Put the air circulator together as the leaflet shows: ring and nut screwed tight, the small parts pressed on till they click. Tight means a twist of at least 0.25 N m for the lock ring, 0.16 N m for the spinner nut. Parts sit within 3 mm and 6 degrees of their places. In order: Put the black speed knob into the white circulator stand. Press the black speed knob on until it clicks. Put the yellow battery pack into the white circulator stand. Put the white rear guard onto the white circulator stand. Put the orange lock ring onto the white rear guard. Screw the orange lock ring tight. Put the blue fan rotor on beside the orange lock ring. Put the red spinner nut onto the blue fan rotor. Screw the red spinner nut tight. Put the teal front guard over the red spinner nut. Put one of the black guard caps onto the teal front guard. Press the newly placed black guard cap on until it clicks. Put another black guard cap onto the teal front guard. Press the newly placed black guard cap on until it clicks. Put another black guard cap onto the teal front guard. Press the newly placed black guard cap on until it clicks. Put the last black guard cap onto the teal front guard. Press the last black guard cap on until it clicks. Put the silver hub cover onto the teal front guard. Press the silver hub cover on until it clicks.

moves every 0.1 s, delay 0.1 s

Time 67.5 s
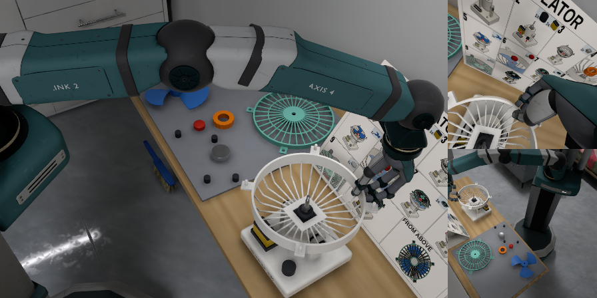C549 R564689389441580490579560513007t515535624i521556625m504558625e487607387

hold
hold
hold
hold
R499499500
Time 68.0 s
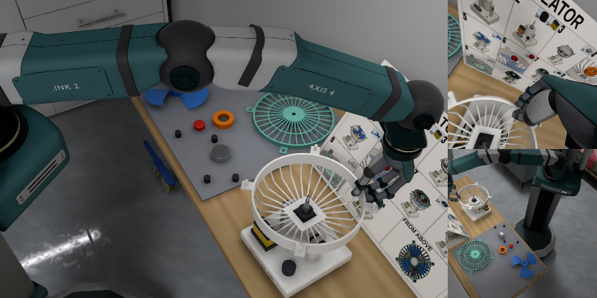C549 R564689389441580490579560513007t515535624i521556625m504558625e487607387

hold
hold
hold
hold
hold
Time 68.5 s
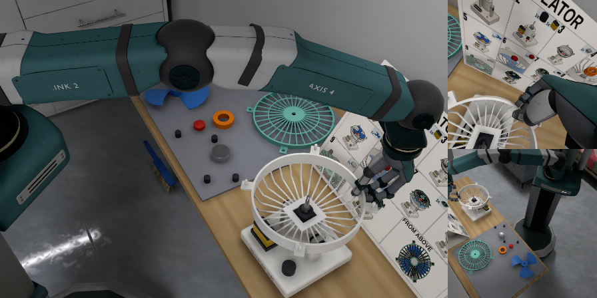C549 R564689389441580490579560513007t515535624i521556625m504558625e486606387

hold
R499500500500500500500t500503499i500498499m500499500
Rt500501500i500499500m500499500
Rt500498500i500502500m500502500
Rt500495500i500504500m500505500
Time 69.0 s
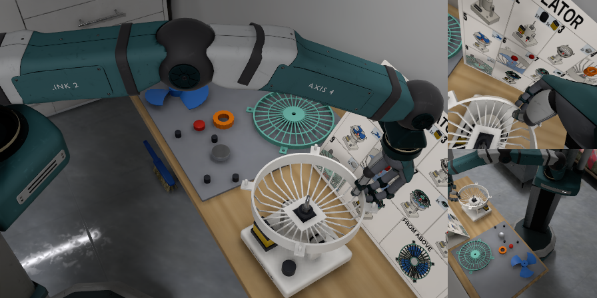C549 R564689389441580490579560513008t515535624i521557626m504558626e486606387

Rt500493500i500509500m500508500
Ri500509500m500506500
Rt500497500i500505500
hold
Ri500499500
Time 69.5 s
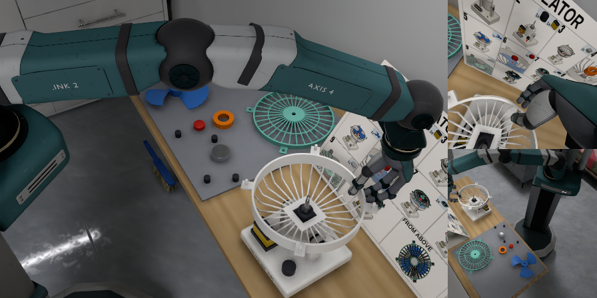C549 R564689389441580490579560513022t515528624i521566625m504566625e486606387

hold
hold
hold
hold
hold
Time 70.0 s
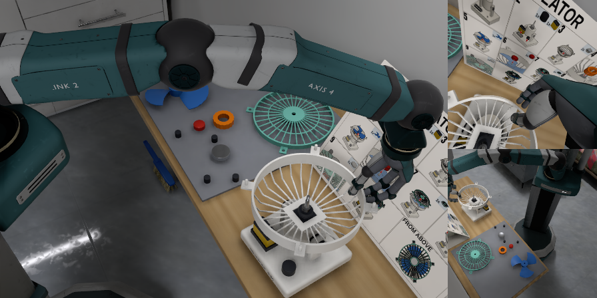C549 R564689389441580490579560513022t515528624i521565625m504566625e486606387

R500492501t500488500i500512500m500512500
R499482501t500476500i500524500m500523500
R495472506500498498500m500522500
R489467513500497497500
R480472526500494495500
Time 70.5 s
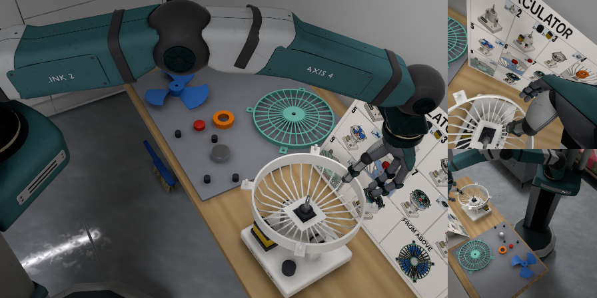C549 R563682390442581489580559514060t515510625i521585626m504585626e485599387

R471482536500491492500
R466490541500489491500
R465494542501489491500
R466499541501489491500
R467504541501489492500
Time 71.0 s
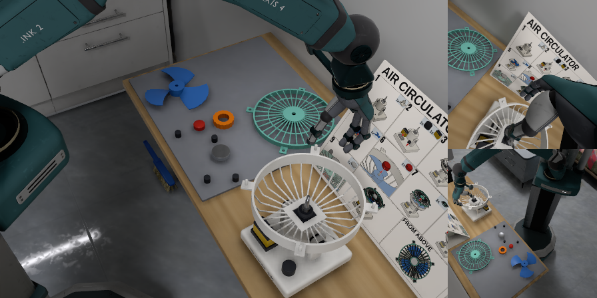C549 R547673410459589481584545530070t515504624i521589625m504589625e472571396

R468513540501489492500
R469521539501489492500
R469526538502489492500
R470528538502489493500
R470528538502489493500
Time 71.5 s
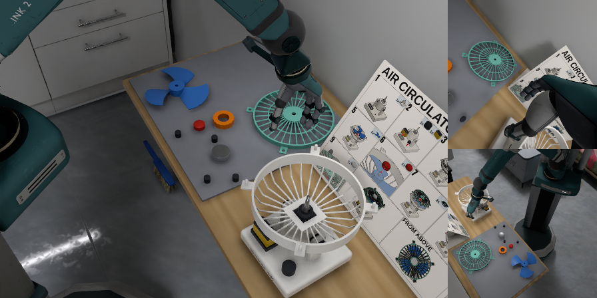C549 R531683430477595476582532548070t515504624i521589625m504589625e462562405

R469528538502489492500
R469528537503488492500
R469528537503488492500
R470528537503488493500
R470528537503489493500
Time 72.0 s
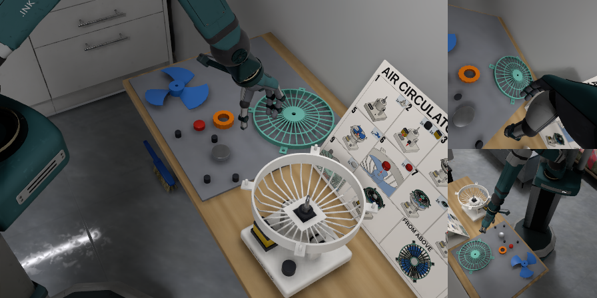C549 R516698449496597478573518566070t515504624i521589625m504589625e460565417

R469528537504489493500
R469527536504488493500
R470527535504488493500
R472526533504489493500
R477521527504491495500
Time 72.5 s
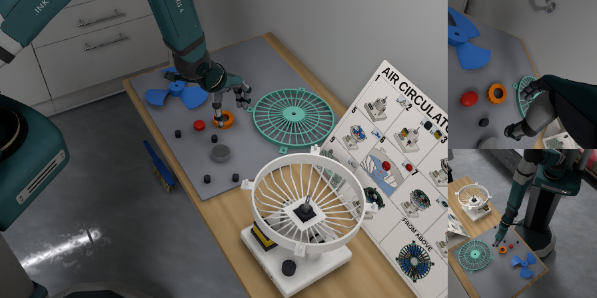C549 R503711466512598484560506580070t515504624i521589625m504589625e459575431

R484514519503494497500
R491507510
hold
hold
hold
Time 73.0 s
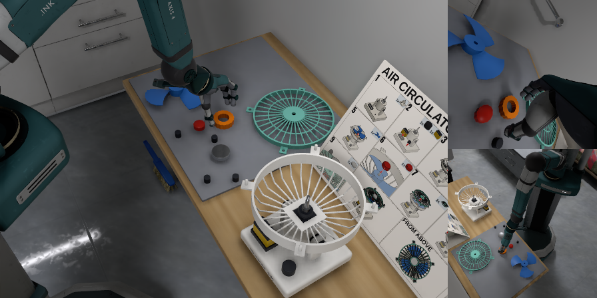C549 R497718474518598489552500585070t515504624i521589625m504589625e458581438

hold
hold
hold
R502506505500499500500
R504512509
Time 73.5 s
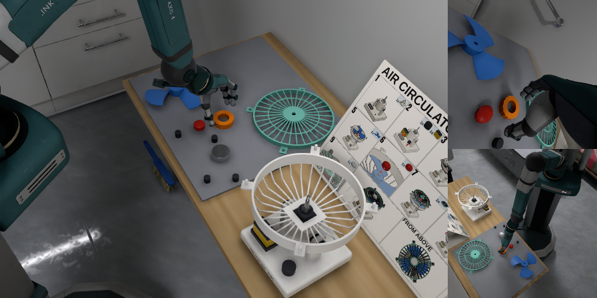C549 R497718475518598489552500585070t515504624i521589625m504589625e458581438

R504516508500499500500
R502516504
R501513502
R500511501
R500507500
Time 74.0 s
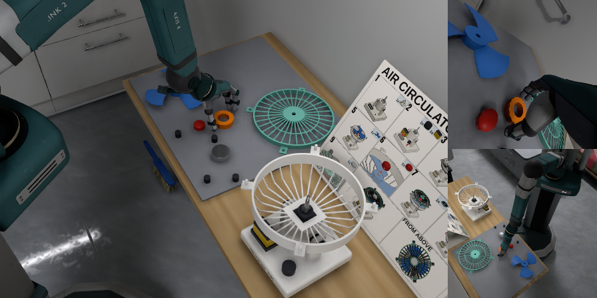C549 R498726478518598489551500586070t515504624i521589625m504589625e460588441

hold
hold
Rt500507500i500494500m500494500
Rt500513500i500488500m500488500
Ri500488500m500488500
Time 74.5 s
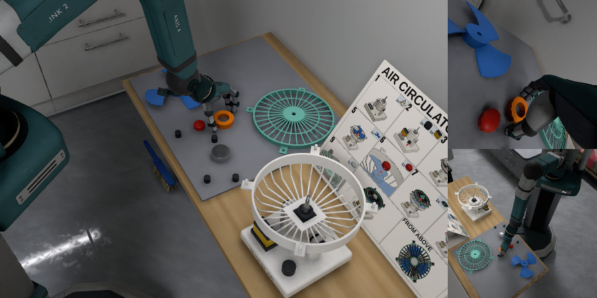C549 R498727478519598489551500586069t515505624i521589625m504589625e460590441

Rt500504500i500496500m500499500
Rt501516498i500489499m500497499
Rt502530493i500480497m500491497
Rt504540487i500472494m500485496
Rt503533490i500474495
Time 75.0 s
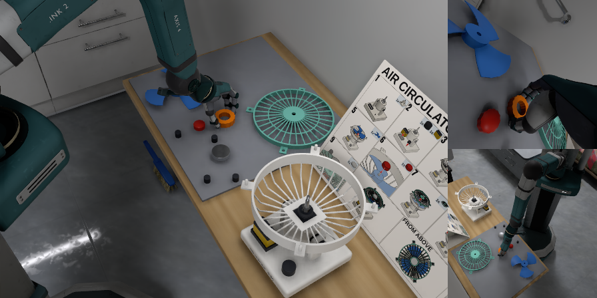C549 R498727478519598489551499586046t515519624i521581625m504581625e460590441

Rt502530491i500476495
R499501499t501525494i499480497m501488498
Rt501519496i499484498m501490499
R499500499t500512498i499489499m501493499
R500492499t500508499i500492499m500495499
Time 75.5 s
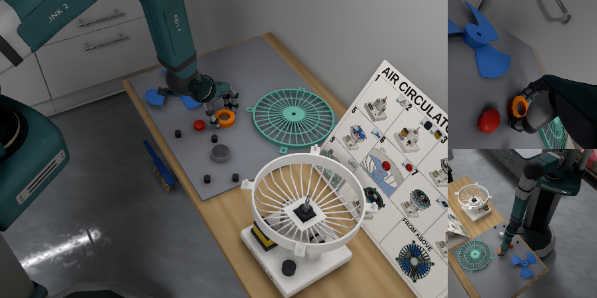C549 R498727478519598489551499586046t515519624i521580625m504580625e460590441

R501482498t500506499i500494500m500496499
R504471491500501500500t500505499i500496500
R508464482500504500500t501508499
R513465471500507500500t501512498i500493499m500495499
R518469463500508500500t501516497i500491499m500494499
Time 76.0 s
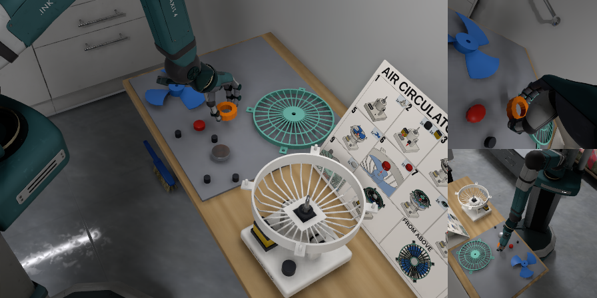C549 R500714472518598489555499584048t515516624i521579626m504579625e458579437

R519472459500509500500t501517497i499490499
R519472458500510500500m500493499
R520472458499510500500t501515498
R520472458499510500500i500491499m501494499
R520472457500511500500t501514498
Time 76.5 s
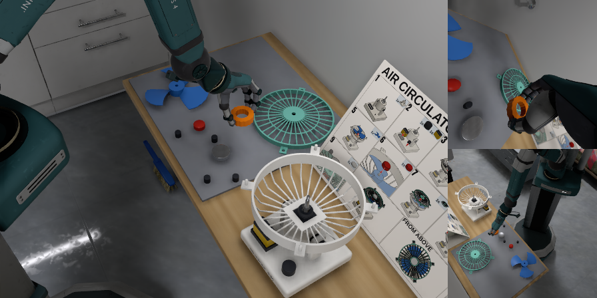C549 R509698451516598486568499573047t515517624i521579626m504579625e458565421

R520472457500511500500t501513498i500492499
R519472457499510500500t501512498i499493499m500495499
R520472457499510500500t501511498
R520472456499510500500i499494499m500496499
R520474455500511500500i500494499
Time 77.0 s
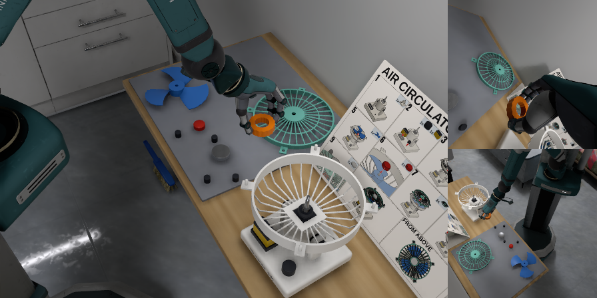C549 R519683430513598483581499558047t515517624i521579625m504579625e453554406

R521481454500511500500t501513498i500493499m500495499
R523488451499511500500t501515498i500492499
R523495450499511500500i500491499m500494499
R522499449500512500500
R522502450500511500500
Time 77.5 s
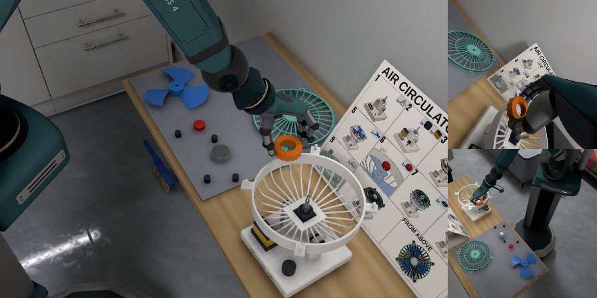C549 R529676408509598480590500543047t515517624i521579625m504579625e451551395

R521504452499510500500
R516507463499507500500t501513498i499492499
R510509475500505499500
R505506487t500512498m501495499
hold
